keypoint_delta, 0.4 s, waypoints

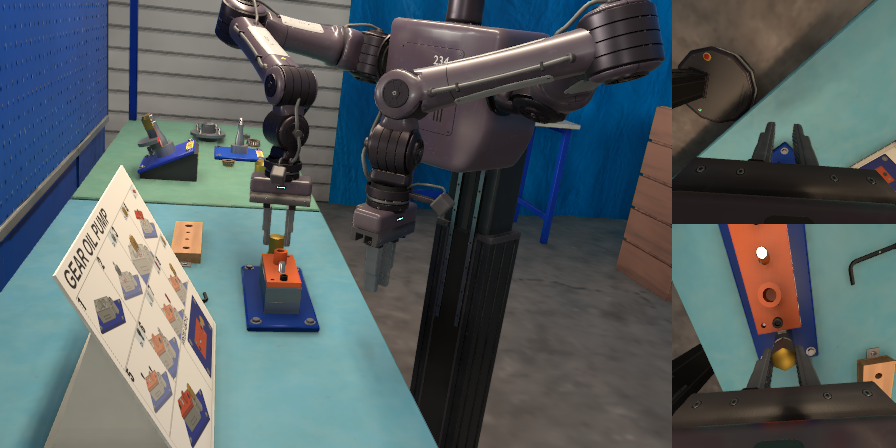R -69 412 1168, 0 100 0, -100 0 -7, 28. L 104 381 933, 0 100 0, -58 0 -81, 22. Base. Camera 1343, 3 30 95, 99 -11 0

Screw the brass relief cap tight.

R500500500486500474514499528 L499500501500500499501500499 B500500500
